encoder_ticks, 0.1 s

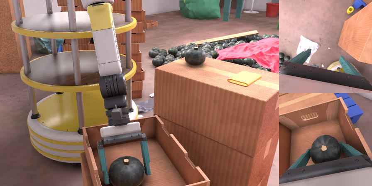R joints 15 114 -16 40 39 -10 -18, 702 -348 363, 48 -26 -84, -48 -88 0, 110. L joints 29 58 -4 87 -9 31 -23, 583 441 701, 0 0 -100, 0 -100 0, 110. Camera 1145 -771 898, -62 66 -41, 73 69 0
2224,3349,1863,2500,2487,1937,1846,110,2376,2703,2007,3041,1941,2398,1790,110

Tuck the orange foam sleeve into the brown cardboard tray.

2229,3329,1884,2531,2460,1923,1848,110,2376,2703,2007,3041,1941,2398,1790,110
